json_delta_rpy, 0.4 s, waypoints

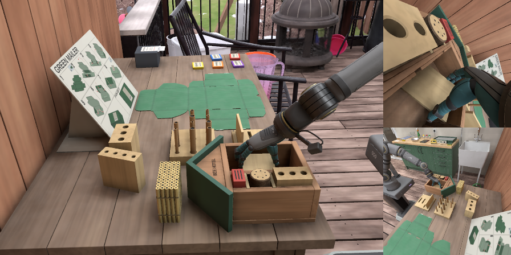R 555 107 900, 3 -29 -96, 100 0 3, 75, tips 13 -7 104, 18 80 105, 3 81 105. Base. Camera 706 812 1400, 1 -87 -49, -100 1 -3

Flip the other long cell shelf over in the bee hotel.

{"arm": {"position": {"x": 0.4, "y": 2.3, "z": 104.8}, "rotation": {"roll": -5.6, "pitch": -0.1, "yaw": 0.0}, "grip": 0.75, "thumb": {"thumb_x": 0.1, "thumb_y": 24.0, "thumb_z": 3.0}, "index": {"index_x": -0.1, "index_y": -15.4, "index_z": 0.5}, "middle": {"middle_x": 1.2, "middle_y": -8.0, "middle_z": 0.0}}, "base": {"forward": -0.1, "left": 0.1, "turn_left": 0.0}}
